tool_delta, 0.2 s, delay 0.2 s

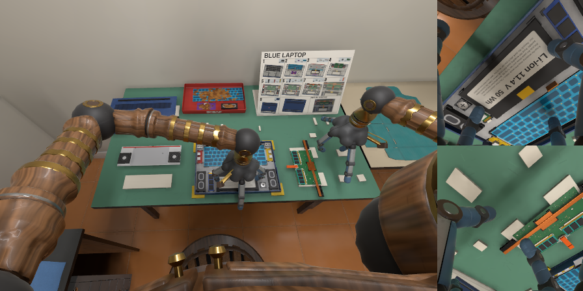R 472 726 432, 0 100 0, -100 0 -3, 58, tips 0 -42 179, 146 0 158, 0 36 178, -146 0 158. L 77 780 324, 0 100 2, -100 0 -3, 143, tips 0 83 180, 116 0 177, 0 -79 179, -116 0 177. Base. Head -10 58. Camera 815, 0 85 53, 100 0 0

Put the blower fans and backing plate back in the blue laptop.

R500500500500500500468t500512496i495500503m500489495r504500504 L499500501500500500484t500468496i500500500m500546491r500500500 B500500500
